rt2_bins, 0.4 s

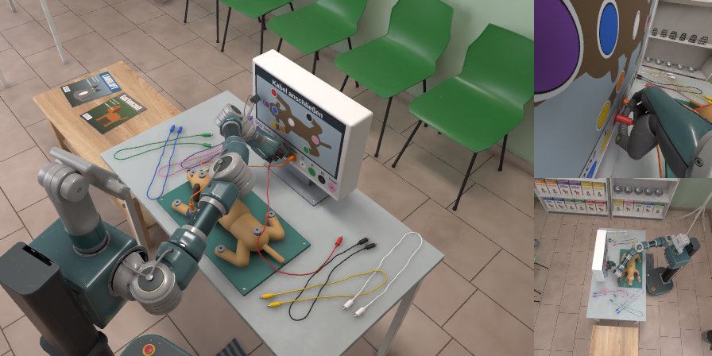R 723 -119 114, 45 -29 -84, -29 -94 17, 2, tips 16 35 106, 18 61 109, 7 45 63, -10 43 56, -22 41 51. Base. Camera -259 -639 1209, 58 34 -74, 51 -86 0

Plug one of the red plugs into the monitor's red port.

0 128 128 128 128 128 128 235 128 125 128 128 132 128 128 128 128 128 128 128 128 128 128 128 128 128
